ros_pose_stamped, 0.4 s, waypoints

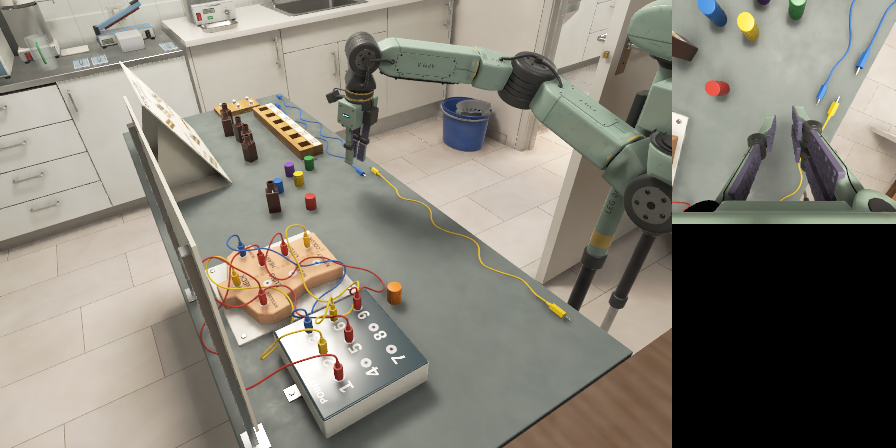R 564 -536 105, 6 -14 -99, -93 -37 0, 20. Base. Camera 1032 283 611, -35 -71 -60, -87 49 -7
pose: {position: {x: 0.5640, y: -0.5362, z: 0.1049}, orientation: {x: 0.825, y: -0.560, z: 0.063, w: 0.040}}
gripper: {position: 0.0202}
base: {forward: 0.0000, left: 0.0000, turn_left: 0.000}

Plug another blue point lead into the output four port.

pose: {position: {x: 0.5080, y: -0.6139, z: 0.0836}, orientation: {x: 0.707, y: -0.707, z: 0.003, w: 0.002}}
base: {forward: 0.0000, left: -0.0002, turn_left: 0.000}
